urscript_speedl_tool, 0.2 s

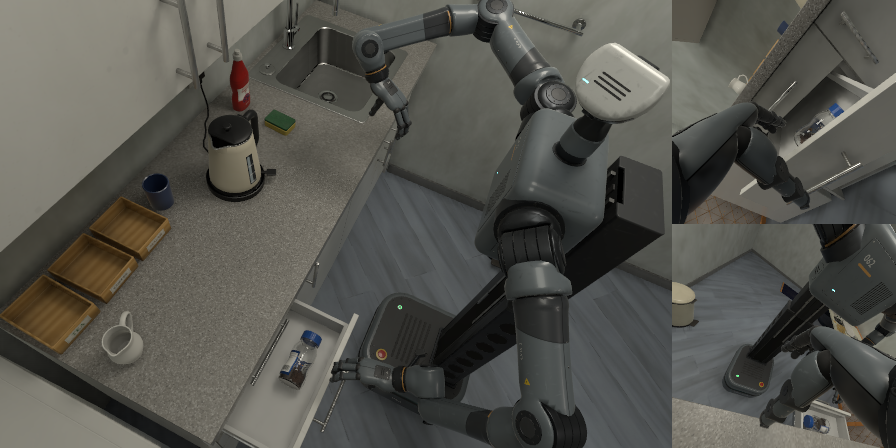R 250 796 912, 0 100 0, 80 0 -60, 94, tips 17 -8 123, 29 102 125, 6 102 125, -18 102 121. L 193 1163 283, -40 92 -5, 88 36 -31, 96, tips 17 12 122, 29 -105 124, 6 -106 125, -18 -107 121. Camera 1950, 10 82 56, 99 -12 0

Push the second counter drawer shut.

speedl(in_tool([0.000, 0.000, 0.000, 0.00, 0.00, 0.00]), a=5) # right
rq_move(6) # right
set_thumb([0.000, 0.000, 0.000]) # right
set_index([0.000, 0.000, 0.000]) # right
set_middle([0.000, 0.000, 0.000]) # right
set_ring([0.000, 0.000, 0.000]) # right
speedl(in_tool([-0.007, 0.147, 0.049, 0.32, 0.24, -0.19]), a=5) # left
rq_move(0) # left
set_thumb([0.000, 0.000, 0.000]) # left
set_index([0.000, 0.000, 0.000]) # left
set_middle([0.000, -0.005, 0.000]) # left
set_ring([0.000, 0.000, 0.000]) # left
